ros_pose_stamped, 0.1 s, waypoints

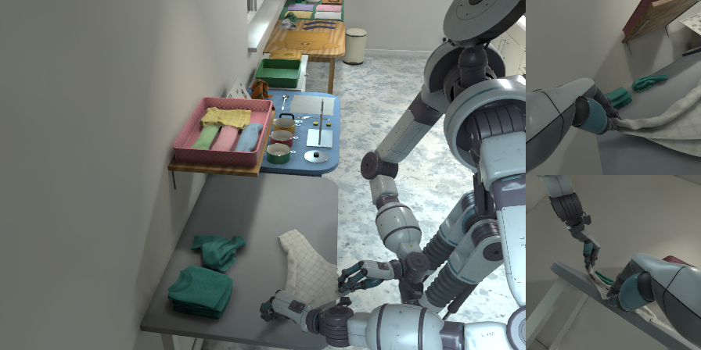R 355 229 747, 77 22 -60, 57 17 80, 0, tips 20 52 153, 29 65 155, 6 61 154. L 571 404 793, 46 -29 -84, -82 23 -53, 0, tips 17 -57 153, 32 -63 155, 3 -65 156. Base. Camera 456 1285 1892, 13 -82 -56, -99 -15 -1
right_pose: {position: {x: 0.3553, y: 0.2293, z: 0.7474}, orientation: {x: 0.536, y: 0.716, z: 0.357, w: 0.270}}
right_gripper: {position: 0.0000}
right_thumb: {thumb_x: 0.0200, thumb_y: 0.0525, thumb_z: 0.1533}
right_index: {index_x: 0.0286, index_y: 0.0651, index_z: 0.1552}
right_middle: {middle_x: 0.0056, middle_y: 0.0611, middle_z: 0.1544}
left_pose: {position: {x: 0.5712, y: 0.4045, z: 0.7930}, orientation: {x: -0.560, y: 0.779, z: -0.263, w: 0.104}}
left_gripper: {position: 0.0000}
left_thumb: {thumb_x: 0.0167, thumb_y: -0.0566, thumb_z: 0.1525}
left_index: {index_x: 0.0322, index_y: -0.0626, index_z: 0.1547}
left_middle: {middle_x: 0.0026, middle_y: -0.0648, middle_z: 0.1564}
base: {forward: 0.0000, left: 0.0000, turn_left: 0.000}

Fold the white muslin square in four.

right_pose: {position: {x: 0.3574, y: 0.2253, z: 0.7754}, orientation: {x: 0.534, y: 0.735, z: 0.347, w: 0.234}}
right_thumb: {thumb_x: 0.0255, thumb_y: 0.0855, thumb_z: 0.1377}
right_index: {index_x: 0.0288, index_y: 0.0416, index_z: 0.1445}
right_middle: {middle_x: 0.0067, middle_y: 0.0504, middle_z: 0.1485}
left_pose: {position: {x: 0.5665, y: 0.4042, z: 0.8085}, orientation: {x: -0.560, y: 0.779, z: -0.263, w: 0.104}}
left_thumb: {thumb_x: 0.0256, thumb_y: -0.0878, thumb_z: 0.1380}
left_index: {index_x: 0.0284, index_y: -0.0419, index_z: 0.1451}
left_middle: {middle_x: 0.0068, middle_y: -0.0497, middle_z: 0.1487}
base: {forward: 0.0003, left: 0.0002, turn_left: 0.000}
